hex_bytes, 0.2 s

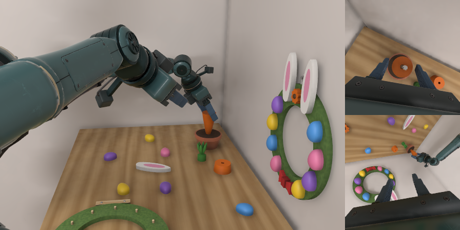R -2 184 656, 42 54 73, -65 -39 65, 51. L 131 390 1114, 47 86 17, 34 0 -94, 71. Base. Camera 1317, 0 33 94, 100 0 0

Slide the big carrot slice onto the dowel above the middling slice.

8008008008008008008837E87FD7BB8008008005BD800800800
